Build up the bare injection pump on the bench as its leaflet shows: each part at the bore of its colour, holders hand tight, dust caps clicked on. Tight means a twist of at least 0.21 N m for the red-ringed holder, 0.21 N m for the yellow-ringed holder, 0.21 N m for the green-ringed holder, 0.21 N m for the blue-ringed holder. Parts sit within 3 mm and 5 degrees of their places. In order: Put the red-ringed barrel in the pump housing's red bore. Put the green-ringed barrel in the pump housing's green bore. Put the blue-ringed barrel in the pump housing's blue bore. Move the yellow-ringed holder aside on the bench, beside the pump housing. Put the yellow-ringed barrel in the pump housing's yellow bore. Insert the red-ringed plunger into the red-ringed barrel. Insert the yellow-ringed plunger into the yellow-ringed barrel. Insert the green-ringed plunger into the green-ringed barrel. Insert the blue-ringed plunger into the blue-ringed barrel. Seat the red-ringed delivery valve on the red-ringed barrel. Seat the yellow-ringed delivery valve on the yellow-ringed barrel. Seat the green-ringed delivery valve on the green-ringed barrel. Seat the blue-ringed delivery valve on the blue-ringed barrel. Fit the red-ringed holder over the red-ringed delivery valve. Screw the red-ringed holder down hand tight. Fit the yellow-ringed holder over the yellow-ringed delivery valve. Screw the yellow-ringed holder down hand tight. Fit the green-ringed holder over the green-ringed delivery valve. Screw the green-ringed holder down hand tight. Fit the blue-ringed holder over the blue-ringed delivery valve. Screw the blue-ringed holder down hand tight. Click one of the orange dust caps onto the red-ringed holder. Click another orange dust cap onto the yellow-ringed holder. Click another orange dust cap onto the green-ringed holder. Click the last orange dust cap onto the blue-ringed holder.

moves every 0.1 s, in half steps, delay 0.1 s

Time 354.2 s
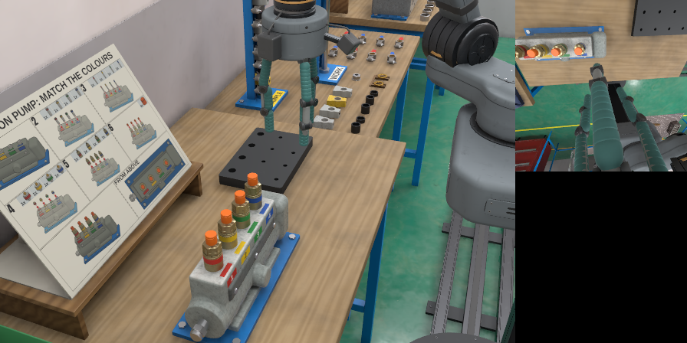C534 R511621462500600500468500595070e564534486

hold
hold
hold
hold
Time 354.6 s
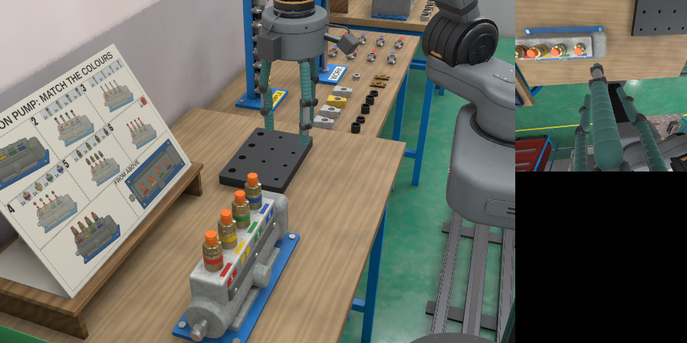C534 R511621462500600500468500595070e563534486

hold
hold
hold
hold
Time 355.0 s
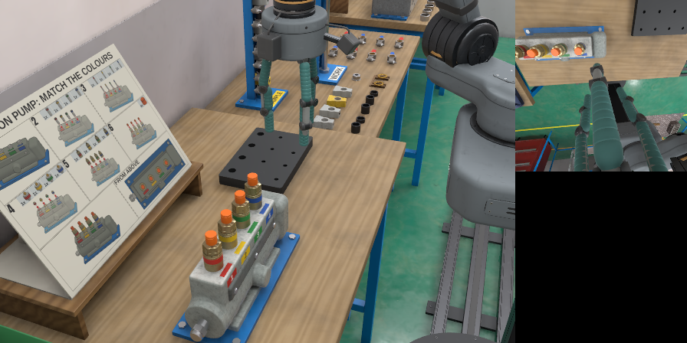C534 R511621462500600500468500595070e563534486

done
